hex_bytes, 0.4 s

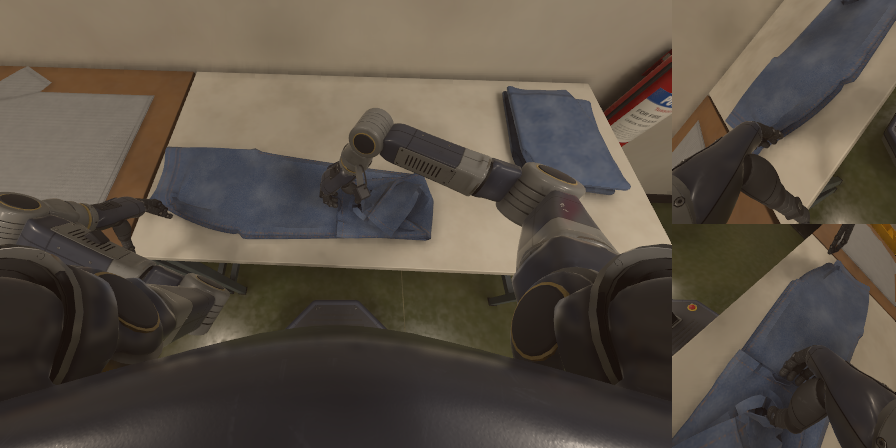R 26 590 327, 33 94 -1, -94 33 4, 47, tips 15 16 124, 21 78 125, 4 78 125, -13 78 122, -27 80 109. L -459 580 234, -5 99 -14, -38 -15 -91, 96, tips 15 12 123, 21 -106 124, 4 -106 125, -13 -107 122, -28 -104 102. Base. Head 0 66. Camera 1459, 0 91 40, 100 0 0

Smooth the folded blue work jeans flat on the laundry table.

7FF8967B37298037FF82A800800800800800800800800800800800800800800800800800800800800800000800800800800800800800800800800800800800800800800800800800800
